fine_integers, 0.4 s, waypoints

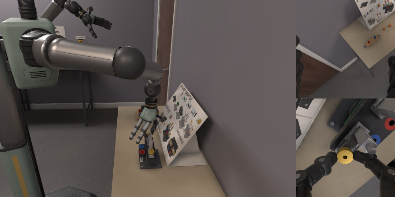R 475 -323 107, -4 -1 -100, -94 -34 4, 21, tips 0 -21 145, 23 101 130, 0 18 146, -23 100 132. L 449 308 528, 61 -56 -56, -79 -48 -38, 126, tips 0 76 145, 23 -74 147, 0 -74 147, -23 -74 147. Camera 77 -1025 657, 44 80 -41, 88 -47 3
47497,-32314,10675,25459,-17937,-437,2093,0,-2102,14462,2303,10130,12991,0,1761,14618,-2303,9971,13185,44886,30823,52791,21979,-15267,13989,12610,0,7575,14485,2303,-7409,14653,0,-7409,14653,-2303,-7409,14653

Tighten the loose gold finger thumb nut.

47418,-32345,10642,15165,-27431,-648,392,0,-845,14061,2303,9291,13684,0,14,13926,-2303,9183,13810,44878,30801,52744,21974,-15259,13989,12610,0,7575,14485,2303,-7410,14652,0,-7410,14652,-2303,-7410,14652
